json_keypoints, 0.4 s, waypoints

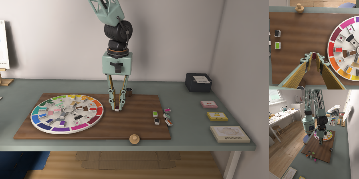R 741 -116 42, 0 0 -100, -55 84 0, 18. Base. Camera 68 -699 566, 72 53 -45, 61 -79 5
{"arm": {"points": [741.5, -115.8, 162.0, 751.8, -131.8, 41.9, 730.7, -99.8, 42.0]}, "base": [0.0, 0.0, 0.000]}

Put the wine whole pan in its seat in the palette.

{"arm": {"points": [740.5, -115.7, 181.9, 749.3, -129.3, 61.9, 731.4, -102.1, 61.9]}, "base": [-0.1, 0.2, 0.000]}
